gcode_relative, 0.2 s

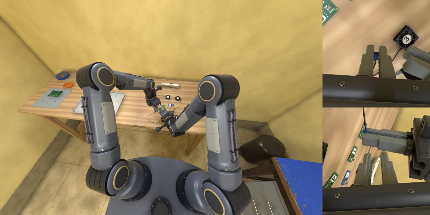R 479 70 91, 78 50 -37, 12 46 88, 14. L 501 108 60, -11 -21 -97, -60 -76 24, 7. Camera 47 10 708, 59 8 -80, 13 -99 0

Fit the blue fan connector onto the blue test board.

T1 G91 G1 X1.5 Y1.7 Z-0.7
T2 G91 G1 X7.1 Y-5.8 Z7.3 A-2.7 B2.8 C6.7 S0.0
